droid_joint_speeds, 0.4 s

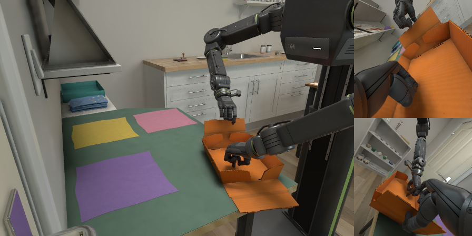R joints 67 48 -115 113 46 -1 10, 367 -35 92, 8 36 -93, 19 91 37, 27, tips 13 12 90, 13 67 92, 5 36 62, -8 34 56, -18 32 50. L joints 63 47 -115 96 -41 2 99, 424 109 13, 9 -20 -98, -38 90 -22, 0, tips 18 -37 67, 14 -42 105, 5 -36 62, -8 -33 56, -19 -33 51. Torso joints 799. Base. Camera 768 672 435, -24 -90 -37, -97 26 -1

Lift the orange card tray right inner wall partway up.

[0.03, 0.07, -0.18, -0.08, -0.06, 0.25, -0.02, 0.66, 0.000, 0.000, 0.000, 0.000, 0.000, 0.000, 0.000, 0.000, 0.000, 0.000, 0.000, 0.000, 0.000, 0.000, 0.000, 0.00, 0.00, 0.00, 0.00, 0.00, 0.00, 0.00, 1.00, 0.000, 0.000, 0.000, 0.002, 0.003, -0.002, 0.000, 0.000, 0.000, 0.000, 0.000, 0.000, 0.000, 0.000, 0.000, 0.000, 0.000, 0.000, 0.000]
